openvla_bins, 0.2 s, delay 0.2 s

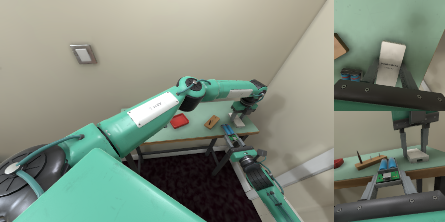R 344 141 639, -16 -66 74, 99 -11 11, 47. L 413 46 707, -1 72 70, 99 -7 8, 47. Head 30 44. Camera 544, 0 -72 -70

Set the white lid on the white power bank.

128 128 128 128 128 128 88 122 124 114 128 127 128 89 128 128
